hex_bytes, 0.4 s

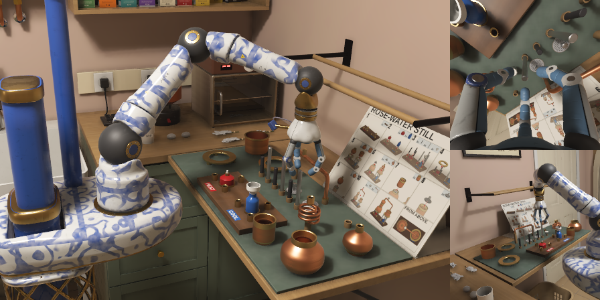R 228 572 1258, 0 100 0, 80 0 60, 43, tips 0 -29 146, 26 15 146, -25 14 147. Base. Camera 708, 1 38 92, 100 -3 0

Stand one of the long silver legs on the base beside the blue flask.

7F97FA877800800800CBA8008568067BA7D98068517D7801800800800
